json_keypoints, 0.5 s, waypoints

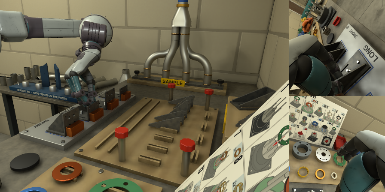R 774 -60 322, 0 0 -100, 100 -1 0, 119, tips 21 -14 152, 30 130 154, 6 130 155. L 593 361 50, 39 7 -92, -33 94 -7, 4, tips 20 -45 152, 28 -69 154, 5 -69 154. Base. Camera 1164 31 295, -66 68 -33, 71 70 2
{"right": {"points": [774.1, -60.2, 441.9, 704.5, -59.1, 321.9, 843.5, -60.8, 321.8], "thumb": [21.3, -13.6, 151.9], "index": [29.9, 129.6, 153.6], "middle": [5.7, 130.3, 154.5]}, "left": {"points": [545.8, 353.1, 159.9, 589.0, 372.6, 49.1, 596.7, 350.4, 50.7], "thumb": [20.0, -45.0, 152.0], "index": [28.3, -69.2, 154.2], "middle": [4.6, -68.8, 153.9]}, "base": [0.0, 0.0, 0.000]}

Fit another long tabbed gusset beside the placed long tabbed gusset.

{"left": {"points": [546.8, 353.4, 172.9, 588.4, 378.0, 61.7, 599.6, 345.5, 64.0], "thumb": [21.7, -40.9, 153.3], "index": [29.5, -75.0, 154.5], "middle": [5.6, -75.8, 154.0]}, "base": [0.1, 0.0, 0.000]}
